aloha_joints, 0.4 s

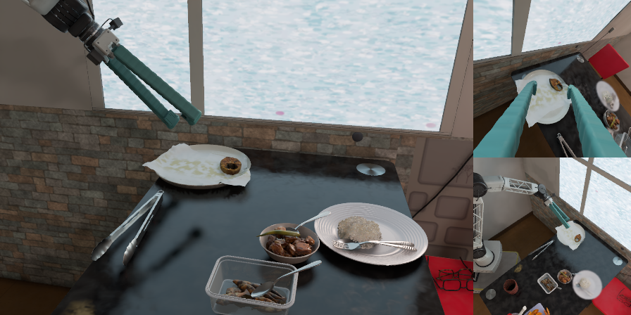R joints -32 18 106 -55 42 60, 924 270 918, 62 -26 -74, 4 -93 36, 111. Torso joints 192. Camera 391 -792 1324, 52 75 -41, 83 -56 1
[-0.554, 0.315, 1.852, -0.954, 0.738, 1.044, 0.59, 0.192]

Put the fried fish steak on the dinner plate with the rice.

[-0.495, 0.374, 1.781, -0.858, 0.753, 1.249, 0.59, 0.192]
